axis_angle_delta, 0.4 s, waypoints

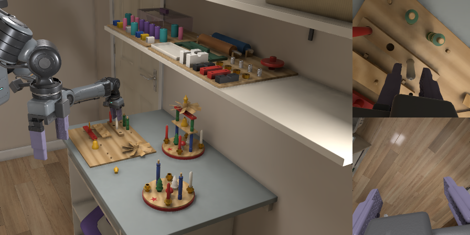R 540 -374 582, 0 0 -100, 0 -100 0, 94. L 243 822 100, 5 14 -99, 94 -34 0, 30. Base. Camera 1002 -1143 1043, -19 89 -41, 97 22 4

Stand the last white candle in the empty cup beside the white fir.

right position: 0.0 0.0 0.0
left position: 0.0 -0.1 -2.2; rotation: 0.96 0.26 -0.06 0.3
base: 0.0 0.0 0.0
